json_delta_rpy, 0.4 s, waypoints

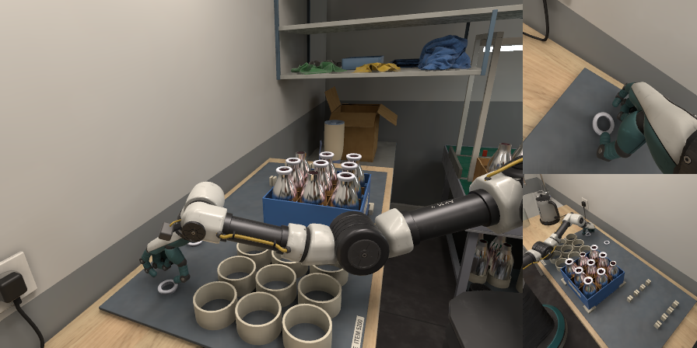R 763 -100 938, 3 15 -99, 98 -20 0, 32, tips 16 14 109, 16 80 110, 6 44 74, -10 40 66, -21 39 60. Base. Camera 408 422 1409, 20 -91 -36, -98 -20 -5

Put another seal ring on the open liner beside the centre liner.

{"arm": {"position": {"x": -3.8, "y": 2.1, "z": -27.3}, "rotation": {"roll": 0.0, "pitch": 0.1, "yaw": -0.4}, "thumb": {"thumb_x": -0.2, "thumb_y": 0.2, "thumb_z": 0.1}, "index": {"index_x": 0.0, "index_y": 0.1, "index_z": 0.0}, "middle": {"middle_x": 0.0, "middle_y": 0.0, "middle_z": -0.6}, "little": {"little_x": 0.2, "little_y": 0.0, "little_z": 0.1}}, "base": {"forward": 0.0, "left": -0.1, "turn_left": 0.0}}
